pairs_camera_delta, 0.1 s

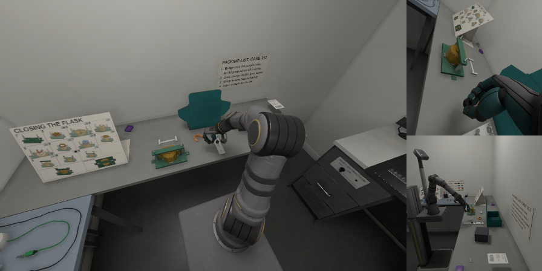R 34 30 755, -1 66 75, -88 -36 31, 14, tips 12 25 104, 18 52 105, 3 50 105. Base. Camera 704, 0 -67 -74

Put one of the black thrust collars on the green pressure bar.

position x=-81 y=-8 z=-29 rotation rx=+0.0 ry=-0.3 rz=-0.4 grip=-14 thumb thumb_x=+1 thumb_y=+16 thumb_z=-5 index index_x=-1 index_y=-10 index_z=-3 middle middle_x=+0 middle_y=-4 middle_z=-1
